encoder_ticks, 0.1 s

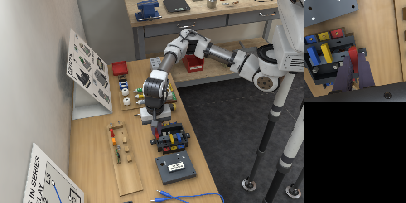R joints 24 101 -85 105 -79 92 -31, 665 240 99, 1 0 -100, 93 38 1, 11. Torso joints 589. Base. Camera 498 966 926, 17 -72 -67, -98 -18 -6
2319,3201,1080,3241,1155,3091,1700,11,589,0,0,2048

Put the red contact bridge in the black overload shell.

2348,3184,1071,3315,1146,3072,1754,0,589,0,0,2048
